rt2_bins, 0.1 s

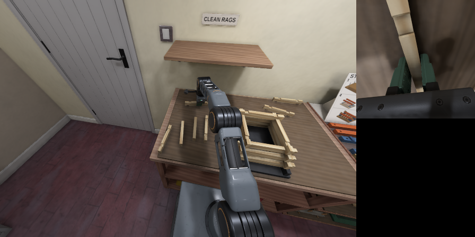R 697 163 834, 19 3 -98, 97 17 19, 19. Base. Camera 17 182 1398, 66 13 -74, 20 -98 0

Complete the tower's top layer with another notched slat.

0 128 128 128 128 128 128 255 128 128 128
